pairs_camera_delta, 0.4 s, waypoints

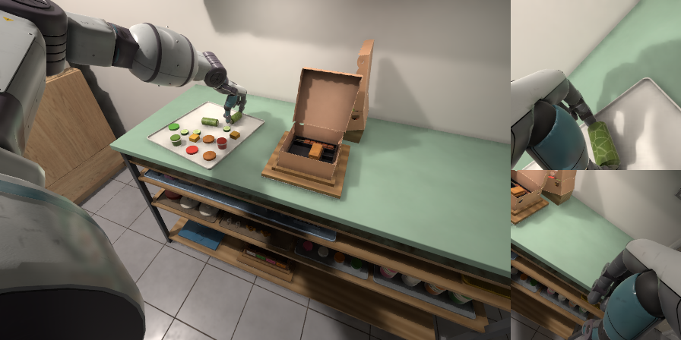R 433 173 177, 0 72 70, 37 -65 66, 22, tips 21 36 153, 30 80 154, 6 79 154. L -87 -238 972, -11 66 74, -55 58 -60, 42, tips 22 -14 153, 22 -98 155, 9 -54 86. Base. Head 44 44. Camera 540, 0 -72 -69

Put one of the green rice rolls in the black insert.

R: thumb thumb_x=+0 thumb_y=+0 thumb_z=+0 middle middle_x=+0 middle_y=+0 middle_z=+0 | L: position x=+2 y=-16 z=-20 grip=-16 thumb thumb_x=+0 thumb_y=-6 thumb_z=+0 index index_x=+0 index_y=+7 index_z=+0 middle middle_x=+0 middle_y=+0 middle_z=-4 | base forward=+0 left=+0 turn_left=+0.0 | head pan=+0.0 tilt=-0.1
